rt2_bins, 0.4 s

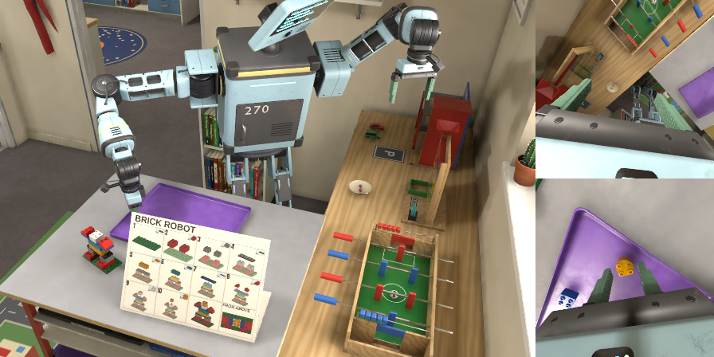R 290 -544 40, -1 0 -100, -98 -19 1, 44. L 473 354 512, 0 0 -100, 0 -100 0, 110. Base. Camera 1686 -427 1175, -78 21 -59, 24 97 3

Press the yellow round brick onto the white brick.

0 128 128 116 128 128 128 152 128 128 128 128 128 128 0 128 128 128
